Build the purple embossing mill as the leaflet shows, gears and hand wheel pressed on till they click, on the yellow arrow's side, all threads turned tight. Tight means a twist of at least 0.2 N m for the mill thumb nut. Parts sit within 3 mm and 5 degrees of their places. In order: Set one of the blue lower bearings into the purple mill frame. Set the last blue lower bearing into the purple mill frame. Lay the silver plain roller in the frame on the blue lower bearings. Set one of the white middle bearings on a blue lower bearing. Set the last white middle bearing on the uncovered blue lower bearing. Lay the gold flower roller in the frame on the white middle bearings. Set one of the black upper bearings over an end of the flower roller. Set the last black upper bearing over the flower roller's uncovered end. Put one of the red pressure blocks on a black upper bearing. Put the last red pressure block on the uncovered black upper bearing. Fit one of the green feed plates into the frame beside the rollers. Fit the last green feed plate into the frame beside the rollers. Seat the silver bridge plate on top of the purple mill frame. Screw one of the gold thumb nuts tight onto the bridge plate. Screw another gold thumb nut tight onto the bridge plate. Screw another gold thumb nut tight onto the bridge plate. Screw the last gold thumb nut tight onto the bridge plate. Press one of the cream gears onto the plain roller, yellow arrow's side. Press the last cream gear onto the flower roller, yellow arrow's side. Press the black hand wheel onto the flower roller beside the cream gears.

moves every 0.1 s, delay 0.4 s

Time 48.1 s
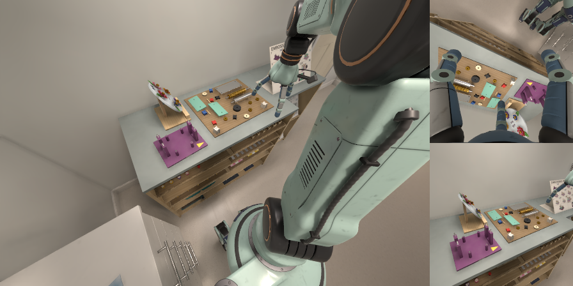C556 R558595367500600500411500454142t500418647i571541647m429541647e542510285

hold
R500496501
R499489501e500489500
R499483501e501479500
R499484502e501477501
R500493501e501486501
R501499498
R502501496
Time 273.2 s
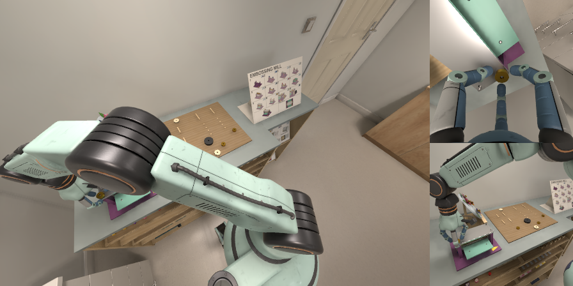C556 R388643288500600499442500419036t500474646i523513646m477513646e467547277

R501500500500446501500
R501500500500445500500
R500500500500450500500
R499500500500469500500
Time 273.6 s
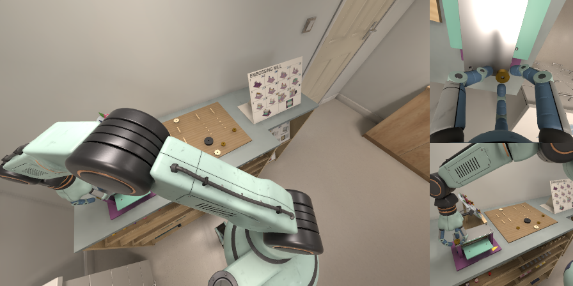C556 R388643288501600499531499405036t500474646i523513646m477513646e466547277

R500500500500490500500
hold
hold
hold
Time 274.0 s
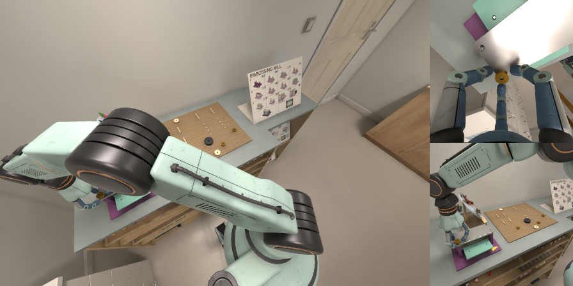C556 R388644288501600500590499456036t500474646i523513646m477513646e467547277

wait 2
Rt500504500i496498500m504498500
R500500499
Rm504498500
R500501499t500504500i496498500m504498500
Ri496498500m504498500
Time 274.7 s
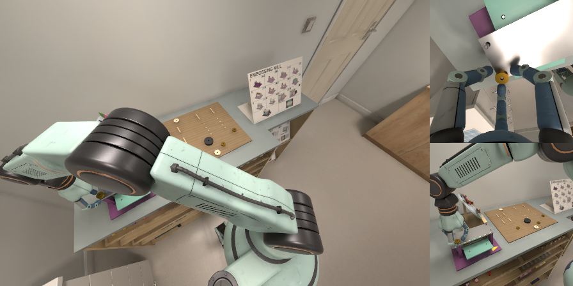C556 R388644288501600500593499464036t500474646i523513646m477513646e467547277

R501501500500504501500t500503500i496498500m504498500
R501500500500523501500t500504501i501500500m504497500
R500500500500543500500m499500500
R500500500500552499500t500504498i493496497m505496497
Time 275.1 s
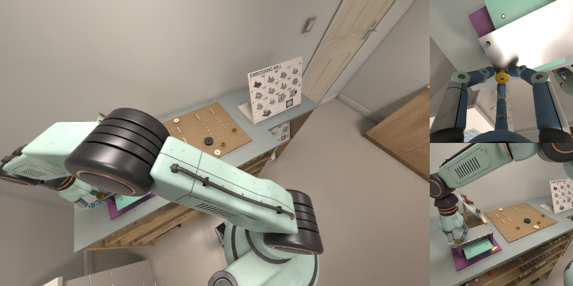C556 R388644287501600500593499464027t500479646i519511646m482511646e467547276

R500500500500553499500t500509495i485492493m512493494
R501500500500555500500t500513492i480490489m517490490
R501500500500555500500i482491490
R500499500500555499500m516492491
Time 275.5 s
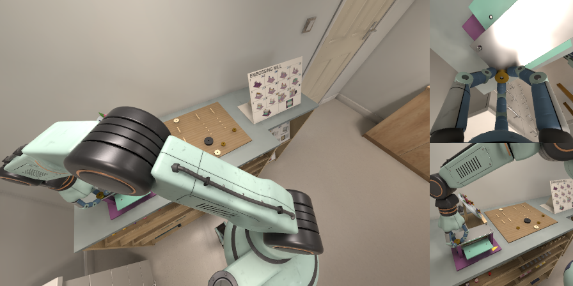C556 R388644287500600500576500435023t500481647i518510647m484509647e467546276

R500499499500554499500i483491491m516493491
R500499499500554500500m516494492
R500499499500554500500
R500499499500555500500
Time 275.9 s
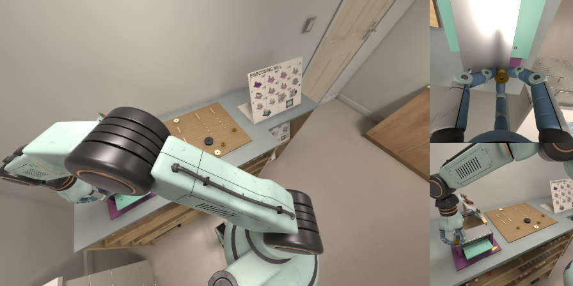C556 R388644287500600500514500401019t500482646i516509646m485507646e467546277

R500499499500555500500
R500499499500554500500
R500499499500555500500
R500499499500554500500
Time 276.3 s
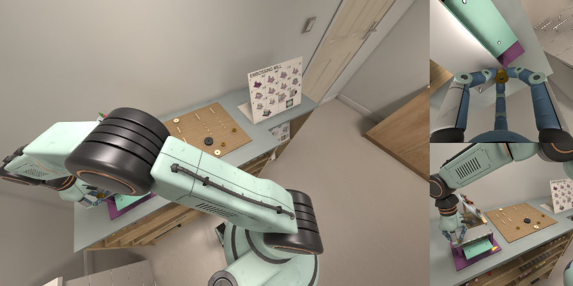C556 R388644287501600499429500429019t500482646i516509646m485507645e467547276

R499499499500555500500i484490492m517495492
R499499499500555500500
R499499499500554500500
R499499499500555500500
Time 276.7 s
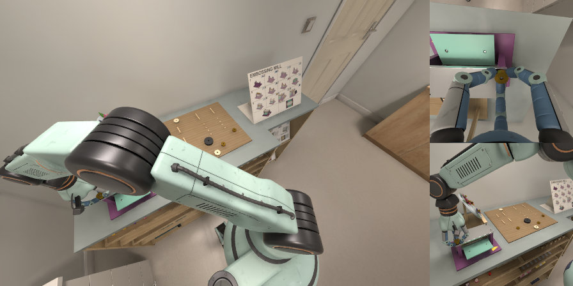C556 R388644288501600499400501505019t500482646i516509646m485507646e467547277

R499499499500554501500
R499499499500553501500
R499499499500554500500
R498499500500554500500
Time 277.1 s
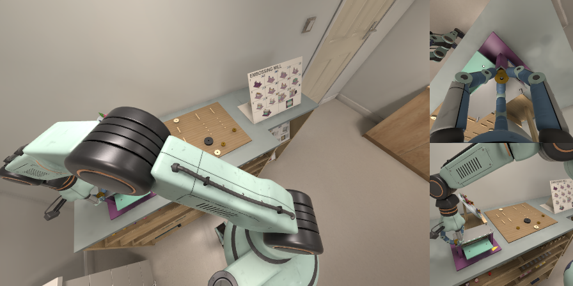C556 R388644288501600500437501577019t500482646i516508646m485508646e467546277

R498499500500555500500
R499499500500554500500i482493491m516491491
R499499500500555500500
R500499500500555500500
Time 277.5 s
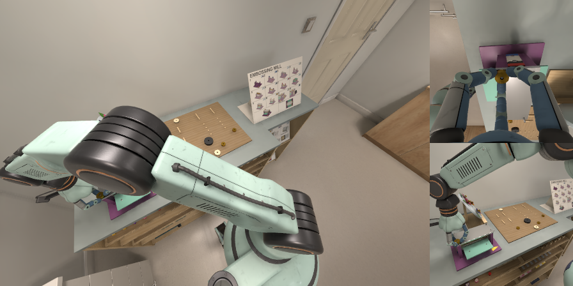C556 R388644287500600500513500599019t500482646i517508646m486509646e467546276

R500499500500551500500i481495490m515489490
R500499500500531500500
R500499500500510500500
Rt500509495i484496492m513490492
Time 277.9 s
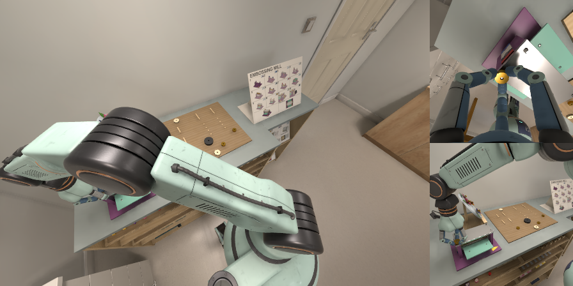C556 R388644287501600500582500557019t500483645i517507646m486510646e467546276

Rt500507497i486498494m511492494
hold
Rm511492494
hold
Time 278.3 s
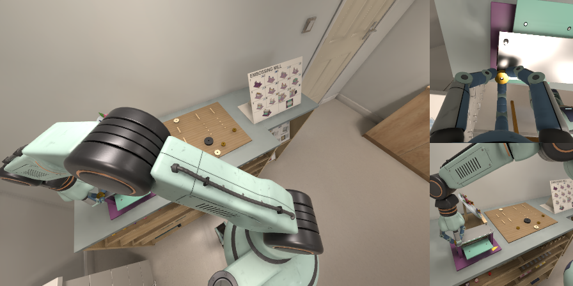C556 R388644287501600500599499511019t500483645i516508646m485510646e467547276

R501498499
hold
Rt500509496i486497493m512492493
Rt500510495i484496492m514491492
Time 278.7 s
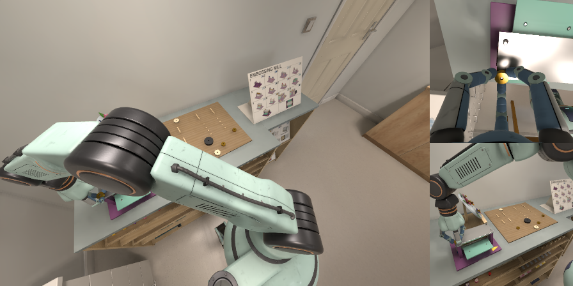C556 R388644287501600500599499512020t500482645i516509646m485509646e467547276

Rt500512494i482495491m516490491
Rt500506497i491498496m508495496
Rt500499500i500500501m500500501
Rt500497500i502501500m498501500
Rt500496500i503502500m496502500
Rt500494500i505504499m494503499
Rt500495501i505504499
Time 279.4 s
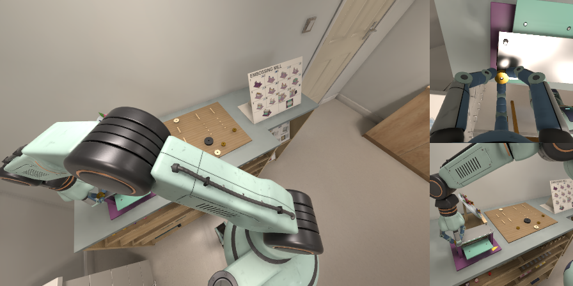C556 R388644287501600500599499512020t500482645i516509646m484509646e467546276

Ri503503500
Ri501501500
R500501500500488500500
R500500500500466500500
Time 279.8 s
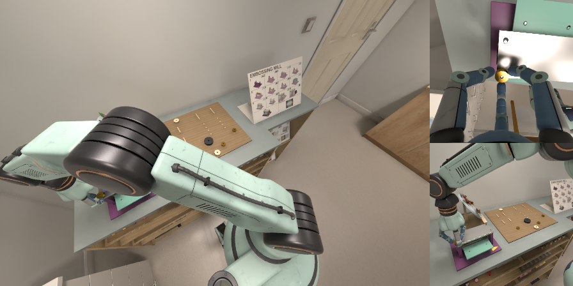C556 R388643287500600500599500512031t500476646i520511646m480511646e467546276

R500500500500451500500
R500500500500446501500
R500500500500446501500
R500500501500446500500
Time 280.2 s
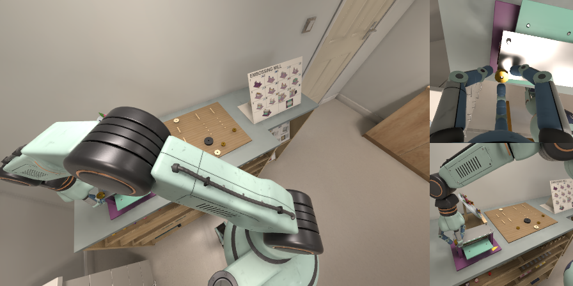C556 R388644287501600500597499526036t500474647i523513646m478512646e467546276

R500500500500445500500
R500500500500446500500
R500500500500447500500
R500501500500446500500
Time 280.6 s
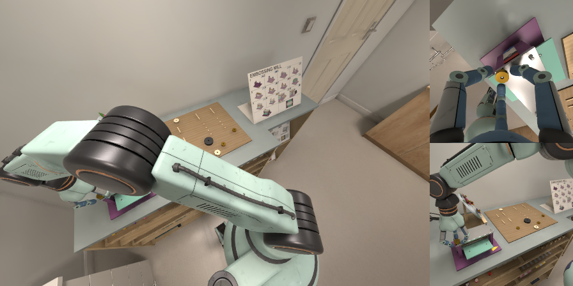C556 R388643287500600500547500588036t500474647i523513646m478513646e467546276

R500500500500446500500
R500500500500446500500
R500500500500445500500
R500500500500446500500
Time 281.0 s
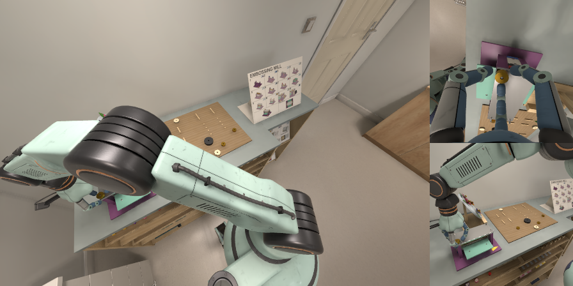C556 R388644287500600500467500594036t500474647i523513646m478513646e467546276

R500500500500446500500
R500500500500446500500
R500500500500446500500
R500500500500445500500
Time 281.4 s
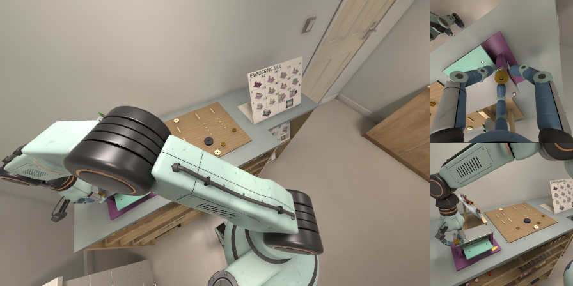C556 R388644287500600499408500540036t500474647i523513646m478513646e467546276

R500500500500446500500
R499500500500445500500
R499500500500445500500
R500500500500446500500
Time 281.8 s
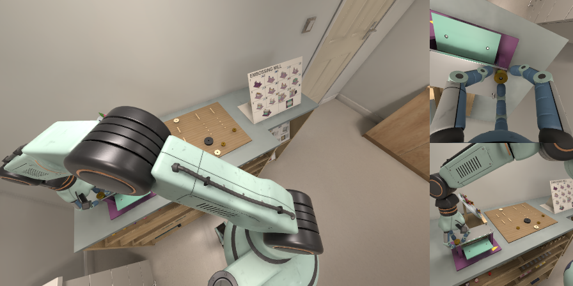C556 R388644287500600499409500460036t500474647i523513646m478512646e467546276

R500500500500447500500
R500500500500446501500
R500500500500446501500
R500499500500446500500
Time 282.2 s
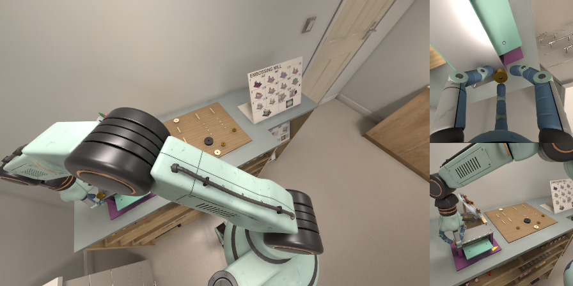C556 R388644287501600499469500405036t500474647i523513646m478512646e467547276

R500499500500446500500
R500500500500445500500
R500500500500458501500
R500500500500480501500
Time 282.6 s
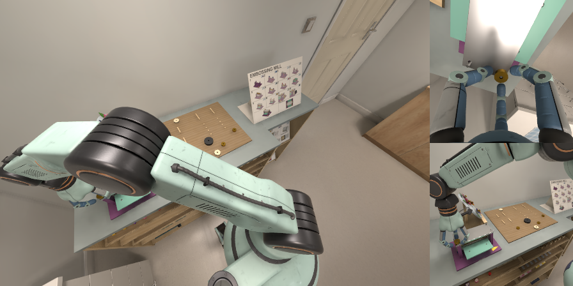C556 R388644287501600500548499412036t500474647i523513646m478512646e467546276

hold
hold
R500500500500500500500
hold
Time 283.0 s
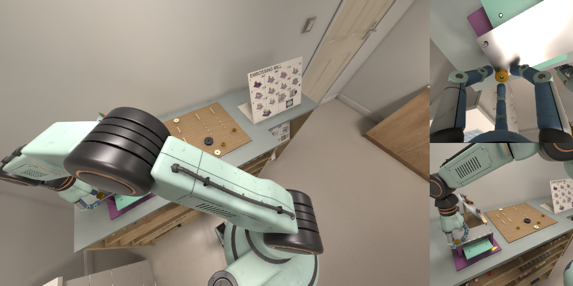C556 R388643287500600500593500462036t500474647i523513646m478513646e467546276

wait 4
R500501501
hold
R500501500
hold
hold
Rt500505500i496498500m503498500
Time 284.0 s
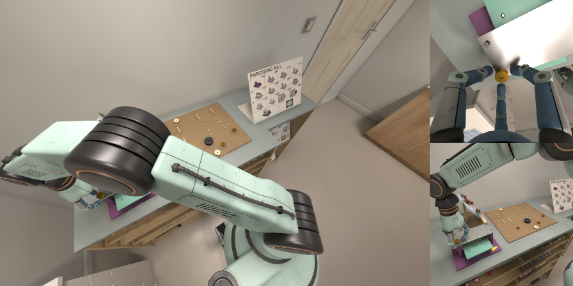C556 R388643287500600500593500464036t500474647i523513646m478513646e467546276

hold
R500500500500500499500t500505500i496498500m503498500
R500501500t500505500i496498500m504498500
Rt500505500i496498500
R500500500500504500500t500505500i496498500m504498500
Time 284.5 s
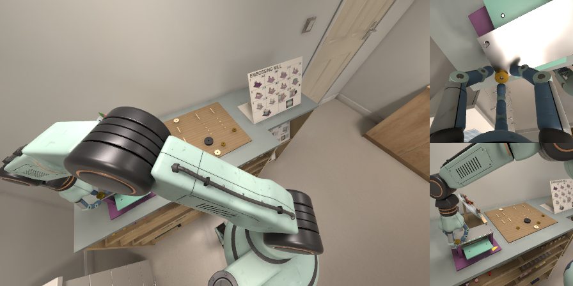C556 R388644287500600500593500464032t500477647i521512646m479512646e467546276

R500501500500523500500t500499500i500499500m504498501
R500501500500543499500m504498500
R501501500500552499500t500505498i495498498m503499498
R501501500500555500500t500512496i487494495m508495495
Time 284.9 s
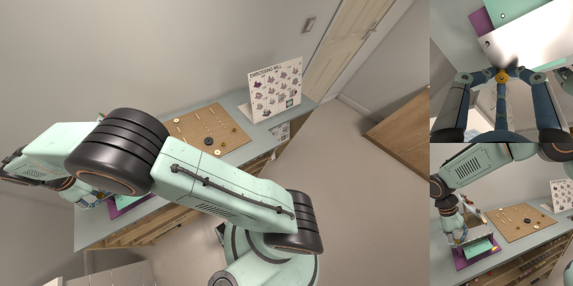C556 R388644287501600500593499463023t500482647i517510647m483510646e467547276

R500501500500555500500t500516493i481491490m513491491
R500501499500555500500t500516492i480491489m515489490
R500501499500554500500t500515493
R500500499499554500500i481491490
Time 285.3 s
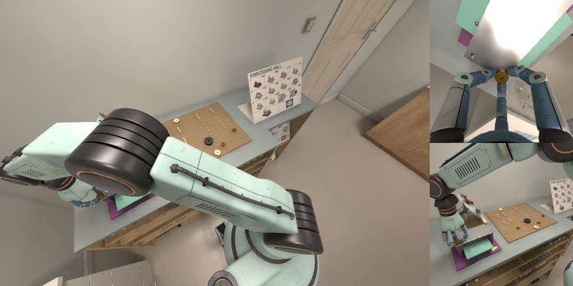C556 R388644287501600500553499415022t500482647i518509647m485510647e467547276

R500500499499554500500m515489491
R500500499499554500500
R499500499500554500500
R499500499500555500500
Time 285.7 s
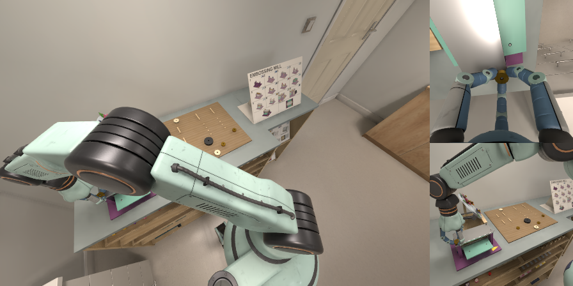C556 R388644287500600500482500402019t500483646i516508646m485510646e467547276

R499500499499554500500
R499500499499554500500i482492490m515488490
R499500499500554500500
R499500499500554500500
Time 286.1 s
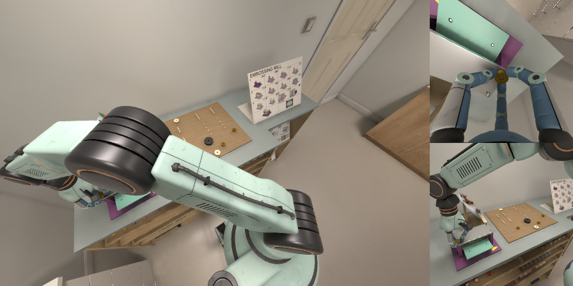C556 R388644287500600500411500455019t500483646i516508646m485509646e467546277

R499500500500555501500
R499500500500554501500
R500500500500554500500
R500500500500554500500
